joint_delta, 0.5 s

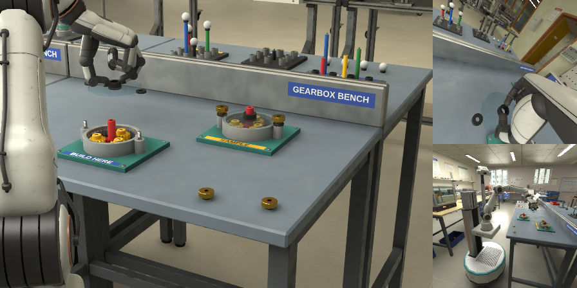R joints -44 21 78 -67 88 61, 612 345 105, 6 -2 -100, 84 -54 6, 12, tips 25 43 154, 25 87 156, 9 64 89, -14 60 80, -31 60 73. Torso joints 328. Base. Camera -458 -687 536, 76 53 -36, 57 -82 0

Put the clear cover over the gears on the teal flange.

R487333716498489559488t501516493i503484492m500500500r500500500l501500500 B500500500
